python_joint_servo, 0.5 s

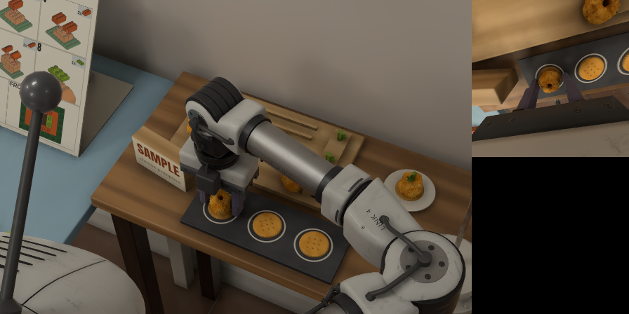R joints 33 95 -89 114 -84 89 -106, 649 182 809, -1 0 -100, 12 -99 0, 46. Torso joints 525. Camera 88 -256 1840, 50 36 -79, 56 -83 -3
arm.servo_j([0.583, 1.657, -1.552, 1.994, -1.475, 1.554, -1.849])
arm.gripper.move(0.046)
torso.move(0.525)

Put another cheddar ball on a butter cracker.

arm.servo_j([0.515, 1.725, -1.470, 1.845, -1.385, 1.626, -1.917])
arm.gripper.move(0.050)
